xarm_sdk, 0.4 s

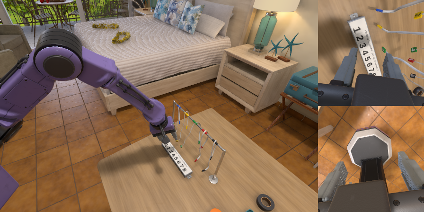R 352 -69 186, 0 0 -100, 0 -100 0, 94. L 531 496 114, 30 23 -93, 93 17 34, 49. Base. Camera 561 -25 715, -11 77 -63, 99 15 1
right.set_servo_cartesian([352.2, -68.6, 186.2, -180.0, 0.1, 0.1])
right.set_gripper_position(850)
left.set_servo_cartesian([530.9, 496.3, 114.2, 160.0, -9.5, 103.5])
left.set_gripper_position(439)
base.move(0.0, 0.0, 0.0)

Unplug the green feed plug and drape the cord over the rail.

right.set_servo_cartesian([351.7, -68.5, 186.4, -180.0, 0.0, 0.1])
left.set_servo_cartesian([444.0, 470.7, 139.9, 162.8, -13.9, 90.3])
left.set_gripper_position(850)
base.move(0.1, 0.0, 0.0)
